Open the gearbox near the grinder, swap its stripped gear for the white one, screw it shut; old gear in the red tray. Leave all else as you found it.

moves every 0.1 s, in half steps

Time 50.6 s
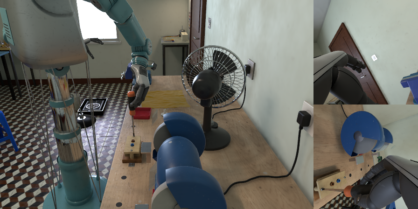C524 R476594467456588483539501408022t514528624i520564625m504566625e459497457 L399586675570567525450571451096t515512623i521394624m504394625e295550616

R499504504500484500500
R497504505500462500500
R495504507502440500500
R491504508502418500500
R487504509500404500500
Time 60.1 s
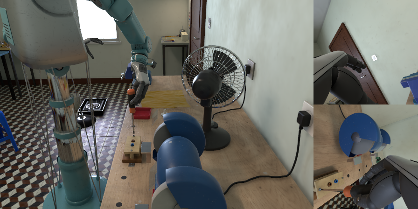C524 R476591467456588482539500408022t515528624i521564625m504566625e460496457 L399586675570567525450571451096t515512623i521394624m504394625e295550616

R500508500498500500500
R500514500
R500516502
R500510502500494500500
R499504504500482500500
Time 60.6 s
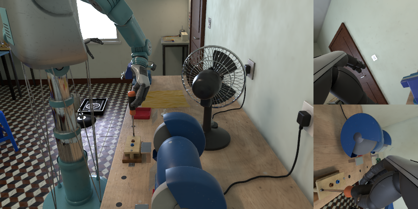C524 R476593467457588479542499409022t515528624i521564625m504566625e460499457 L399586675570567525450571451096t515512623i521394624m504394625e295549616

R495504505500460500500
R493504506502440500500
R491504508502420502500t504520494i499487496m500495499
R489504508500404502500
R487504507500398500500
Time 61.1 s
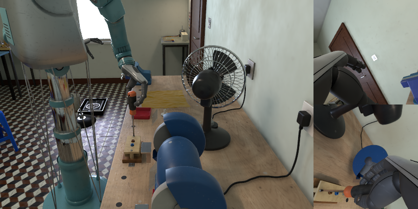C524 R476593468479588456590499456022t515528624i521564625m504566625e459494456 L399586675570567525450571451096t515512623i521394624m504394625e295550616

R485506505500398502500
R484506503500398502500
R484504501502398502500
R483504497502398502500
R485504495500398502500
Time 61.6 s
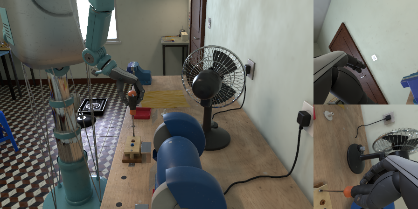C524 R474593469519588456593499538022t515528624i521564625m504567625e459485456 L399586675570567525450571451096t515512623i521394624m504394625e295550616

R486504493500398502500
R485504489500398502500
R487504486500398502500
R489504486498398502500
R493504485498398502500
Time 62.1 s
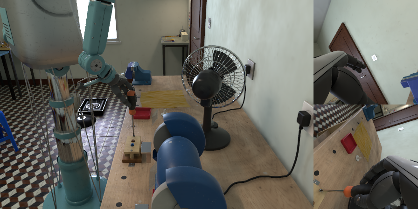C524 R472593468548587493515499599022t515528624i521564625m504567625e460481457 L399586675570567525450571451096t515512623i521394624m504394625e295550616

R497504484498400502500
R499504484498412502500
R502502487498430502500
R502492491498460502500
R502480498500490502500
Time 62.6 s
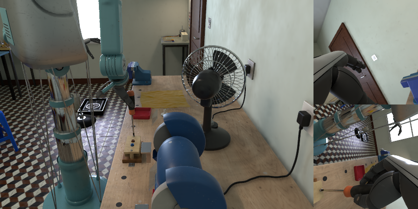C524 R472592466542588521456500590022t516528624i521564625m504566625e461483458 L399586675570567525450571451096t515512623i521394624m504394625e295550616

R499478504500520500500
R497484507500548500500
R498492511500578500500
R501496514500600498500
R503498514500610498500
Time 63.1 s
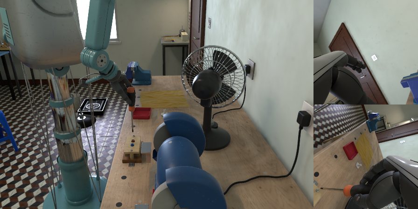C524 R472589468547588491519500598022t516528624i521564625m504566625e461478459 L399586675570567525450571451096t515512623i521394624m504394625e295550616

R506498511500612500500
R508500511500614500500e497510496
R512500508500614500500
R511500504498612500500
R515500505500612500500
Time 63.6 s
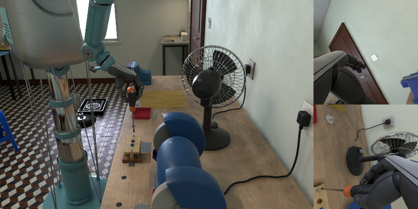C524 R474589469520588457591500542022t516528624i521564625m504566625e460480457 L399586675570567525450571451096t515512623i521394624m504394625e295549616

R515500501500612500500
R516498497498612498500
R515498495498614498500
R515498493500612498500t501519494m500494498
R513498493500602500500
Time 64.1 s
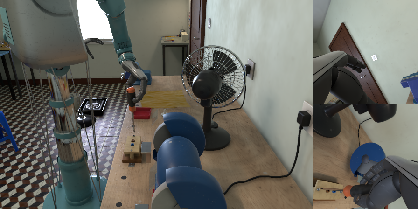C524 R476589468469588464576500435022t516528624i521564625m504566625e459490456 L399586675570567525450571451096t515512623i521394624m504394625e295549616

R509500492500588500500
R505500493498568500500
R503500493498548500500
R502504498500526500500
R500506498
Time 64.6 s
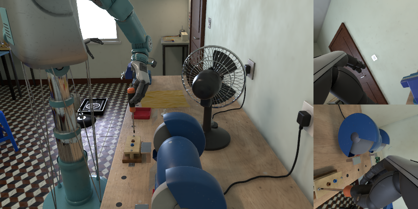C524 R476590467456588482538500408022t516528624i521564625m504566625e460495457 L399586675570567525450571451096t515512623i521394624m504394625e295549616

hold
R500502500t500519494
hold
R500500500
hold
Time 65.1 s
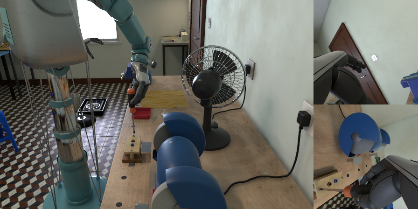C524 R476591467456588481539500408022t516528624i521564625m504566625e460496457 L399586675570567525450571451096t515512623i521394624m504394625e295549616

R500504500
R500508500500500502500
R500514500
R500516500500498500500
R500510500500492500500
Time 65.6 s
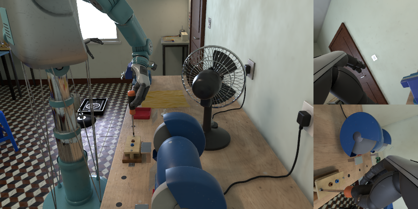C524 R476593467455587480540500408022t514528624i521564625m503566625e460498458 L399586675570567525450571451096t515512623i521394624m504394625e295549616

R496508503500480500500
R495508505502460500500
R493508507502442502500
R492508510502430502500
R489508508502430500500
